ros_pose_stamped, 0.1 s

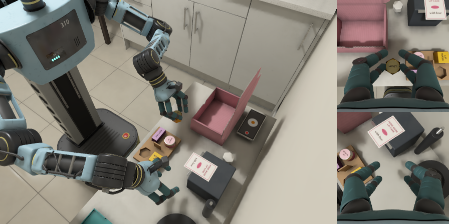R 674 -151 102, 34 46 -82, 82 -57 1, 52, tips 19 -34 131, 19 34 131, -19 34 131, -19 -34 131. L 564 85 96, 60 -1 -80, -2 -100 0, 21, tips 19 19 131, 19 -18 131, -19 -23 132, -19 23 132. Base. Camera 824 -335 755, -36 49 -80, 82 57 -2
right_pose: {position: {x: 0.6740, y: -0.1510, z: 0.1018}, orientation: {x: -0.846, y: -0.441, z: -0.268, w: 0.134}}
right_gripper: {position: 0.0515}
right_thumb: {thumb_x: 0.0186, thumb_y: -0.0340, thumb_z: 0.1311}
right_index: {index_x: 0.0186, index_y: 0.0337, index_z: 0.1313}
right_middle: {middle_x: -0.0186, middle_y: 0.0338, middle_z: 0.1314}
right_ring: {ring_x: -0.0186, ring_y: -0.0336, ring_z: 0.1314}
left_pose: {position: {x: 0.5641, y: 0.0849, z: 0.0961}, orientation: {x: 0.948, y: -0.010, z: 0.317, w: 0.004}}
left_gripper: {position: 0.0205}
left_thumb: {thumb_x: 0.0186, thumb_y: 0.0191, thumb_z: 0.1309}
left_index: {index_x: 0.0186, index_y: -0.0176, index_z: 0.1305}
left_middle: {middle_x: -0.0186, middle_y: -0.0230, middle_z: 0.1320}
left_ring: {ring_x: -0.0186, ring_y: 0.0228, ring_z: 0.1321}
base: {forward: 0.0000, left: 0.0000, turn_left: 0.000}

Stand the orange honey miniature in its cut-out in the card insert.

right_pose: {position: {x: 0.6741, y: -0.1514, z: 0.1015}, orientation: {x: -0.846, y: -0.441, z: -0.268, w: 0.134}}
right_gripper: {position: 0.0519}
right_thumb: {thumb_x: 0.0186, thumb_y: -0.0342, thumb_z: 0.1311}
right_index: {index_x: 0.0186, index_y: 0.0340, index_z: 0.1313}
right_middle: {middle_x: -0.0186, middle_y: 0.0341, middle_z: 0.1314}
right_ring: {ring_x: -0.0186, ring_y: -0.0330, ring_z: 0.1311}
left_pose: {position: {x: 0.5555, y: 0.0216, z: 0.1196}, orientation: {x: 0.948, y: -0.007, z: 0.318, w: -0.001}}
left_gripper: {position: 0.0239}
left_thumb: {thumb_x: 0.0186, thumb_y: 0.0201, thumb_z: 0.1313}
left_index: {index_x: 0.0186, index_y: -0.0201, index_z: 0.1313}
left_middle: {middle_x: -0.0186, middle_y: -0.0182, middle_z: 0.1308}
left_ring: {ring_x: -0.0186, ring_y: 0.0183, ring_z: 0.1311}
